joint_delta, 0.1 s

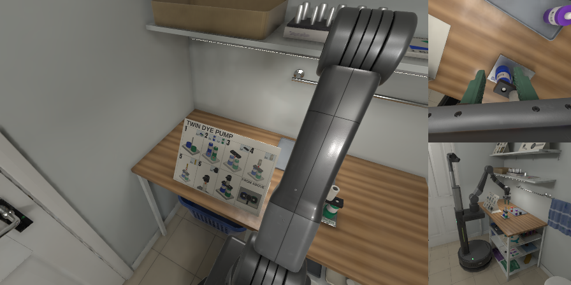R joints 0 39 91 0 50 145, 537 -70 183, 0 0 -100, 57 -82 0, 42. Torso joints 534. Base. Head 29 43. Camera -95 39 781, 64 35 -68, 48 -88 0

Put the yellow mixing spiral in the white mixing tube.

R450543449503504533500 B500500500
